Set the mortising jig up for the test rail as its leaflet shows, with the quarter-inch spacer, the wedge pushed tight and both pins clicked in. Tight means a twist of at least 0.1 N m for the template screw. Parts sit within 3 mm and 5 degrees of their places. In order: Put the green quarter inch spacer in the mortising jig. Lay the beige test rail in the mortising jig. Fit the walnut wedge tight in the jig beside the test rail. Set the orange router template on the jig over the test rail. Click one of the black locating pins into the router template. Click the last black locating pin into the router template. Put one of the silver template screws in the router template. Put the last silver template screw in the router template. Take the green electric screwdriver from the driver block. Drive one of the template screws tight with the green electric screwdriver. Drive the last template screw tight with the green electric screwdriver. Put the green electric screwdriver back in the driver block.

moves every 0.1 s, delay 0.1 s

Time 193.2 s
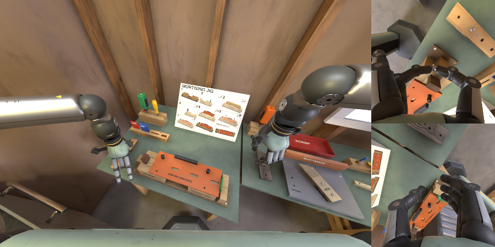C548 R573608313500600500529500404030t500475645i523523646m500523646r477523646e632520273 L435634315501600493478507597007t500515629i523405636m500490630r477407637e373538285

L545489485499507499500
L547497486499507500500r500499499
L545506487499507500500
L538513490500506499500e533503527
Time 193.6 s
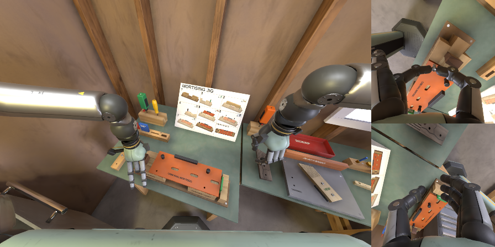C548 R573608313500600500529500404030t500475645i523523646m500523646r477523646e632520273 L454631309500600492489508599007t500515629i523404635m500490631r477406636e386533298

L528516492500505499500
L518515495500503499500
L509512497500502499500
L503507498
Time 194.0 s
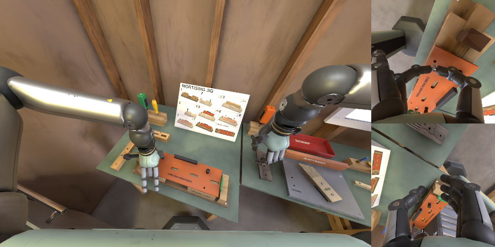C548 R573608312500600500529500404030t500475645i523523646m500523646r477523646e632520273 L465638307500600492495508600007t500515629i523404635m500490631r477408638e398536308

hold
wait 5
L499500499
hold
hold
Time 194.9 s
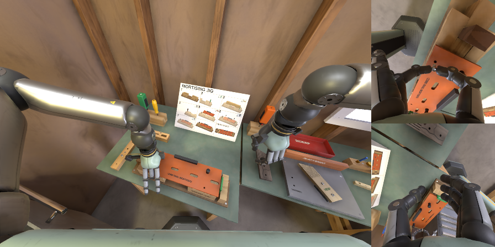C548 R573608312500600500529500404030t500475645i523523646m500523646r477523646e632520273 L466639307501600492496508600007t500515629i523404635m500490631r477408638e399537308

L499499499
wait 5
L500502499
L500504500
L499505500
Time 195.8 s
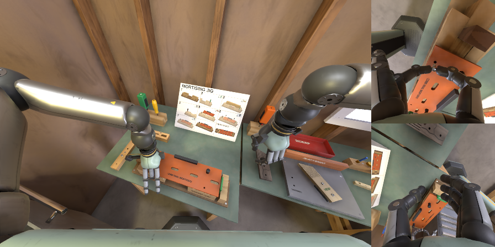C548 R573608312500600500529500404030t500475645i523523646m500523646r477523646e632520273 L466640307501600492495508600007t500515629i523404635m500490631r477408638e399537309

L499504500
L500502499
hold
hold
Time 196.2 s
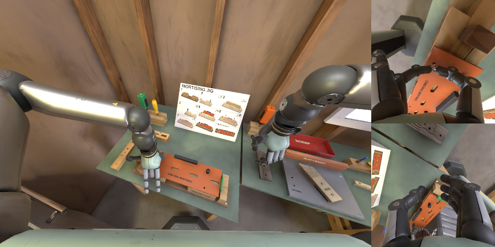C548 R573608312500600500529500404030t500475645i523523646m500523646r477523646e632520273 L466641307501600492496509600007t500515629i523404635m500490631r477408638e399539309

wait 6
L499500499
L498501499
L499502499
L499502499
L499502499
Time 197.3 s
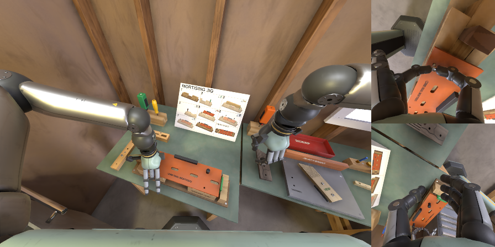C548 R573608312500600500529500404030t500475645i523523646m500523646r477523646e632520273 L466642307501600492495508600007t500515629i523404635m500490631r477408638e399539309

L500502499
L500502499
L500503498
L500503498
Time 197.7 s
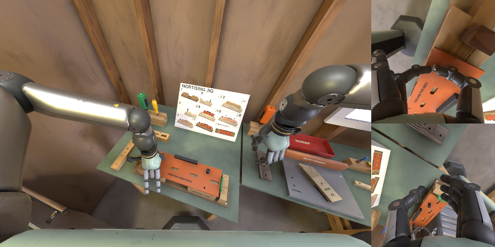C548 R573608312500600500529500404030t500475645i523523646m500523646r477523646e632520273 L466643307501600492496508600007t500515629i523404635m500490631r477408638e400540309

L500503499
hold
L499500499
hold
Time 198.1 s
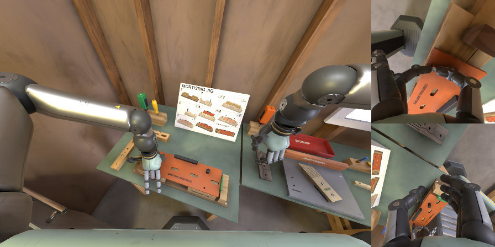C548 R573608312500600500529500404030t500475645i523523646m500523646r477523646e632520273 L466644307501600492495508600007t500515628i523404635m500490631r477408638e400541310

hold
L499499499t500499500m500502499r500498499
Lt500499500m500501500r500499500
Lt500501500m500499500
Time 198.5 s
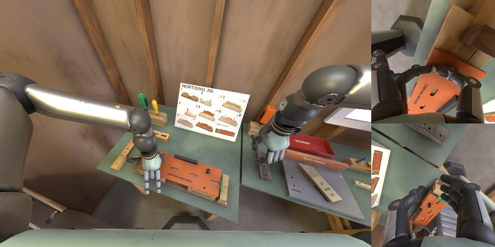C548 R573608312500600500529500404030t500475645i523523646m500523646r477523646e632520273 L466644307501600492496508600007t500515629i523404635m500490631r477407637e400541309

L500499499
Lt500502500m500499500
Lt500502500m500498500
Lt500506500m500494500
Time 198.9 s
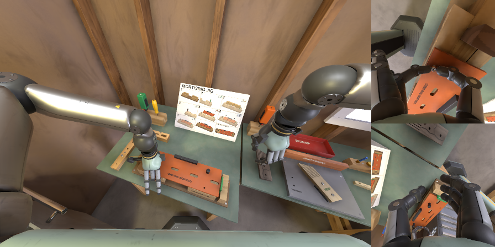C548 R573608312500600500529500404030t500475645i523523646m500523646r477523646e632520273 L466644307501600492496508600010t500516629i523404635m500489631r477408638e400541309

Lt500506500i500496497m500492500r500494495
Lt500504500i500495496m500494499r500495496
Lt500501500i500494495
Lr500490492
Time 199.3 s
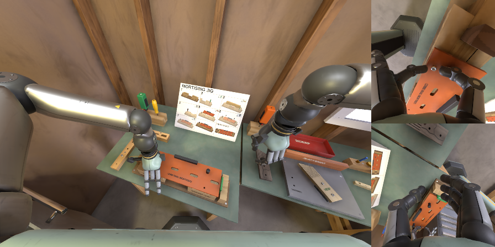C548 R573608312500600500529500404030t500475645i523523646m500523646r477523646e632520273 L466644307501600492496508600021t500521629i523401633m500482631r477407637e400541309

Li500497497
hold
hold
Li500497497
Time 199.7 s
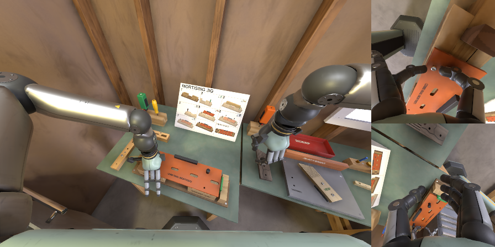C548 R573608312500600500529500404030t500475645i523523646m500523646r477523646e632520273 L466644307501600492496508600022t500521629i523400632m500481630r477399630e400541309

L499498499
L499490499
L497481500500499500500
L488474506500497500500
L478471513500495500500
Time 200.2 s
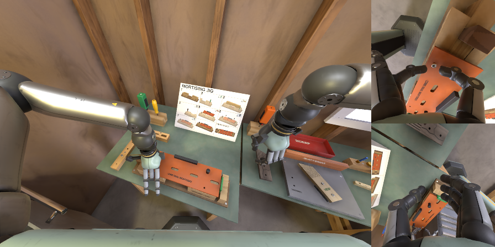C548 R573608312500600500529500404030t500475645i523523646m500523646r477523646e632520273 L466640307501600492495508600022t500521629i523400631m500481630r477398630e399538308

L467478519500494500500
L459487521500494500500e470493475
L456497521500494500500e472499476
L456504521500493500500e475505478
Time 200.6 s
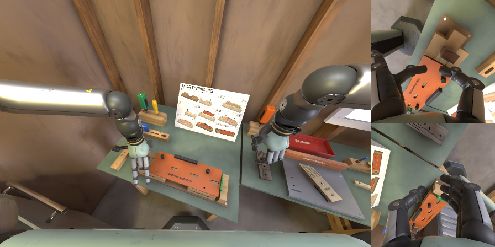C548 R573608312500600500529500404030t500475645i523523646m500523646r477523646e632520273 L455631314502600492488508599022t500521629i523400631m500481630r477398630e386533299

L457511519500493501500
L458515518501493501500
L458519518501492501500
L460522517501493501500
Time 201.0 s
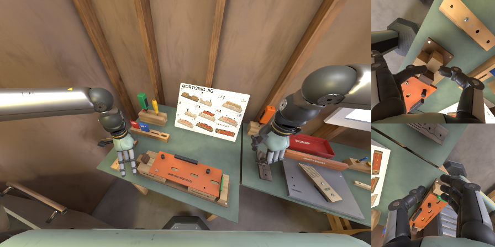C548 R573608312500600500529500404030t500475645i523523646m500523646r477523646e632520273 L433635323503600492476509597022t500521629i523400631m500481630r477398630e377537289

L461526516501492501500
L464527515501492500500e496511496
L468529513501493500500
L475529511501494501500
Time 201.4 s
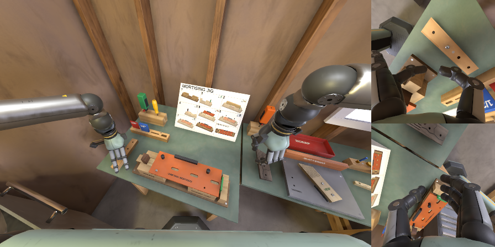C548 R573608312500600500529500404030t500475645i523523646m500523646r477523646e632520273 L419644330503600492466509594022t500521629i523400631m500481630r477398630e373542285

L486525506501495501500
L495521502
L499514499
L501509499
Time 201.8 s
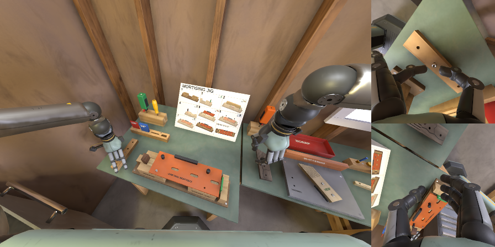C548 R573608312500600500529500404030t500475645i523523646m500523646r477523646e632520273 L409658334503600493458508591022t500521629i523400631m500481630r477398630e373547286

L501504499
hold
hold
hold
hold
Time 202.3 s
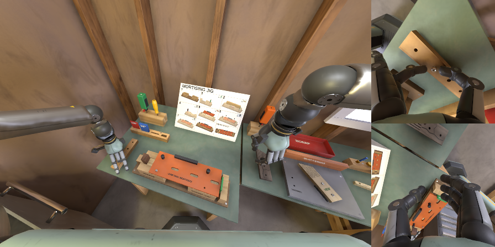C548 R573608312500600500529500404030t500475645i523523646m500523646r477523646e632520273 L410660334503600493459508591022t500521629i523400631m500481630r477398630e373549287

hold
L501499499
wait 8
L501500499i500498498m500501500
Lt500498499i500499499m500504499r500501500
L500500499t500499500i500498498m500501500r500499499
L500500499i500496496
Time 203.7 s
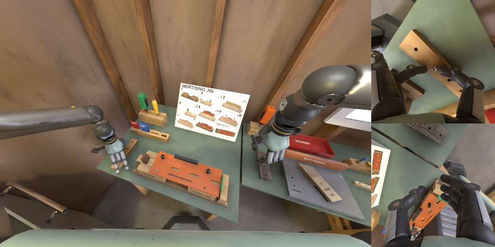C548 R573608312500600500529500404030t500475645i523523646m500523646r477523646e632520273 L410660334503600493459508591021t500520629i523400632m500482630r477398630e373549287

Li500496496r500496496
Lr500497497
Lt500499500i500497497m500501500r500498498
Lt500495500m500504500
hold
Lm500504500
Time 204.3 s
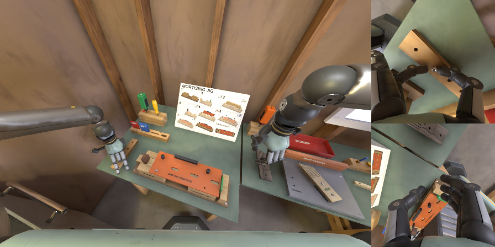C548 R573608312500600500529500404030t500475645i523523646m500523646r477523646e632520273 L410661334503600493459508591016t500518629i523401632m500484630r477400631e373549287

Lt500496500m500504500
Lm500504500
Lt500497500m500504500
Lt500501499m500501499
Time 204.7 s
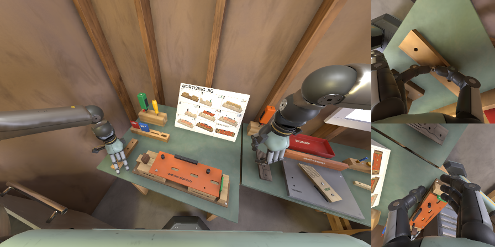C548 R573608312500600500529500404030t500475645i523523646m500523646r477523646e632520273 L410661334503600493459508591009t500514629i523401632m500488631r477400631e373549287

Lt500499498i500499499m500504497r500500499
Li500502502r500503503
Lt500497498i500504503m500505498r500505504
Lt500497499i500505503m500504499r500505504
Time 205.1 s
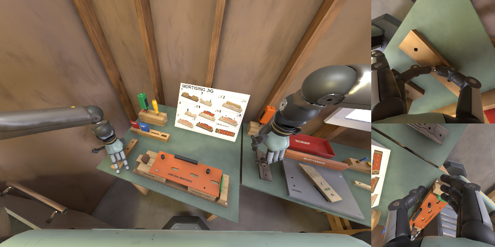C548 R573608312500600500529500404030t500475645i523523646m500523646r477523646e632520273 L410661334503600493459508591007t500515628i523403634m500489629r477403634e373549287

Li500504503r500504503
Li500506504m500502499r500504503
Lt500499500i500506504m500501500r500501500
L500498499i500502501r500499499
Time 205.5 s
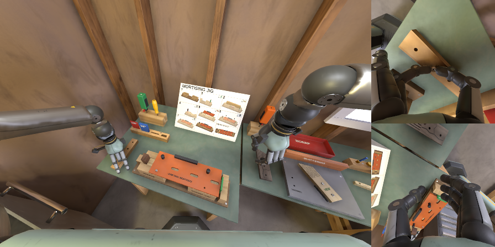C548 R573608312500600500529500404030t500475645i523523646m500523646r477523646e632520273 L410661334503600493459508591007t500514628i523409638m500489630r477407638e373549287

L500495499
L500492499t500498499i500499499m500503499r500502501
L500491499
L501490499
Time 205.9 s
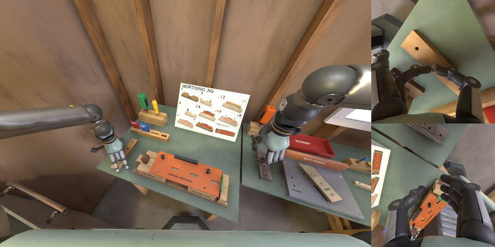C548 R573608312500600500529500404030t500475645i523523646m500523646r477523646e632520273 L410659334503600493459507591007t500514629i523410639m500489630r477408638e373548286

L503486498
L506481496500501500500
L513473491499503500500
L521467487499503500500e502484500
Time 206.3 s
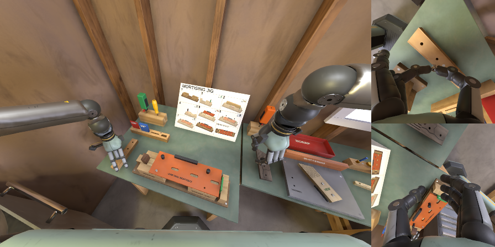C548 R573608312500600500529500404030t500475645i523523646m500523646r477523646e632520273 L412652333503600493460508591007t500514629i523410639m500489630r477410639e372546285

L528466484500503500500e503483501
L534468481500504500500e505485504
L538472479500504500500
L540476479499504500500
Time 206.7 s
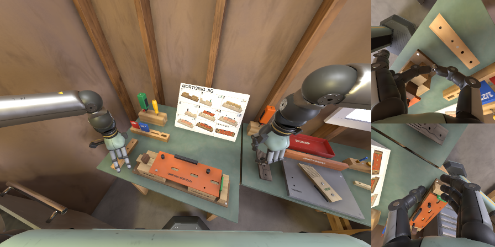C548 R573608313500600500529500404030t500475645i523523646m500523646r477523646e632520273 L425638326503600493465507593007t500514629i523410639m500489630r477410639e373539285

L540482478499504500500t500497499m500504498
L542485478499505499500i500501501r500502501
L545488478499505499500i500502501r500503502e525482522
L545491479500504500500t500498499i500501501m500503498r500501501e533477525
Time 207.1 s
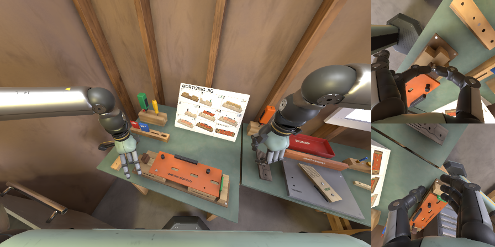C548 R573608313500600500529500404030t500475645i523523646m500523646r477523646e632520273 L443630317502600493471508595007t500514629i523411639m500489630r477411639e379535291

L546494478500504500500e535484526
L546497478499504499500i500501500m500504498r500501500e537494526
L546499479499504499500i500502501r500502501e539497526
L545501480500504499500i500501500m500503499r500500499e543499525
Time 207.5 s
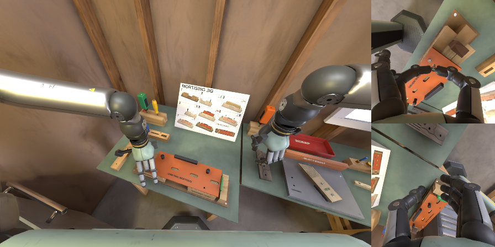C548 R573608313500600500529500404030t500475645i523523646m500523646r477523646e632520273 L463628309501600492477508597007t500514629i523412640m500489630r477412640e393528302

L546503480500505499500i500498499r500498499e547501524
L546505480500505500500i500497498e550502522
L547506480500504500500r500497499
L546507482500504499500
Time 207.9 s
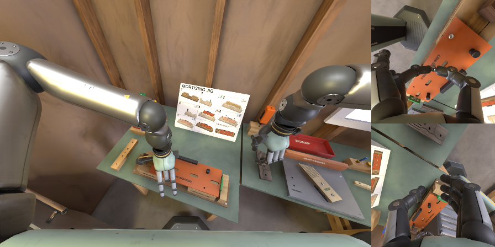C548 R573608312500600500529500404030t500475645i523523646m500523646r477523646e632520273 L483630301500600493484507598007t500514629i523411639m500489630r477411639e414527313

L545508483500504499500
L544509484500504499500
L545510483500505499500i500499500r500499499e553508504
L543510485500505500500
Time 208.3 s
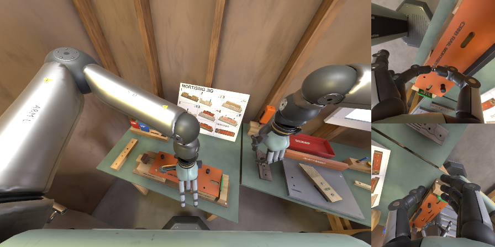C548 R573608312500600500529500404030t500475645i523523646m500523646r477523646e632520273 L504634294501600492490508599007t500514629i523410638m500489630r477409639e437531319

L535510487500504500500
L528509490r500501500
L517507494501502499500
L509505496
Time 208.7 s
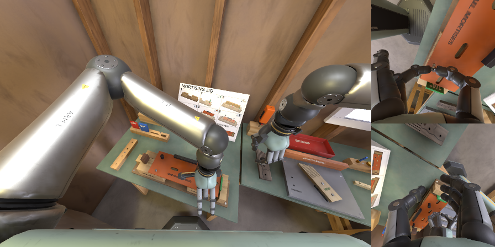C548 R572608312500600500529500404030t500475645i523523646m500523646r477523646e631520273 L517638290499600492495508600007t500514629i523409638m500489630r477409638e455535319

L503502498
L500500499500500499500
hold
hold
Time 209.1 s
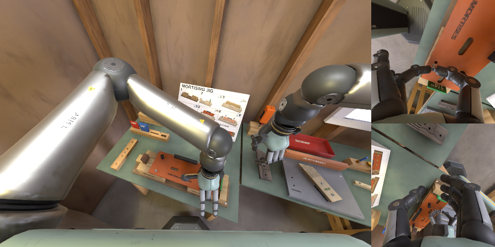C548 R572608312500600500529500404030t500475645i523523646m500523646r477523646e631520273 L520639289500600493496507600007t500514629i523409638m500489630r477410638e459536319

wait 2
L498499499
hold
L498500499
hold
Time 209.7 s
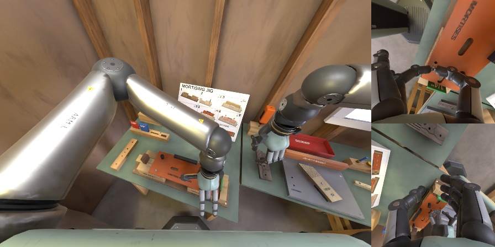C548 R572608312500600500529500404030t500475645i523523646m500523646r477523646e631520273 L520639289501600493496507600007t500514629i523409638m500489630r477410638e458536319

hold
L499499499
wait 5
L499502501
L500505502
hold
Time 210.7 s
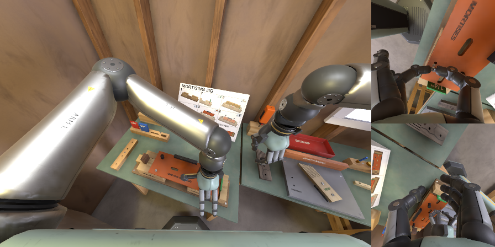C548 R572608312500600500529500404030t500475645i523523646m500523646r477523646e631520273 L520640290500600493496507600007t500514629i523409638m500489630r477410638e458537319

hold
hold
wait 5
L499501499
hold
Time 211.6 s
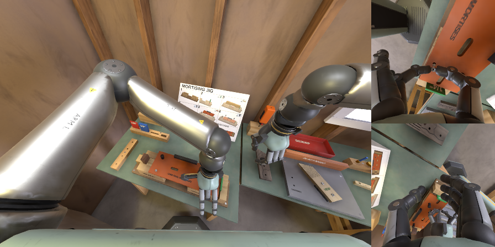C548 R572608312500600500529500404030t500475645i523523646m500523646r477523646e631520273 L520641290500600493496507600007t500514629i523409638m500489630r477410638e458537319

L499502499
L499502499
L499502499
L499502499
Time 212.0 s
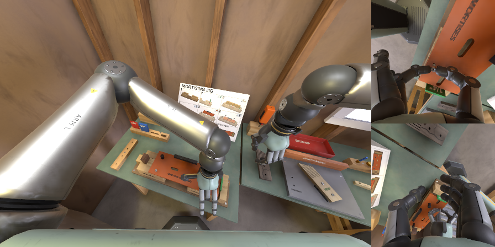C548 R572608312500600500529500404030t500475645i523523646m500523646r477523646e631520273 L520642290500600493496508600007t500514629i523409638m500489630r477410638e459538319

L499502499
L499502499
L499503499
L500503499
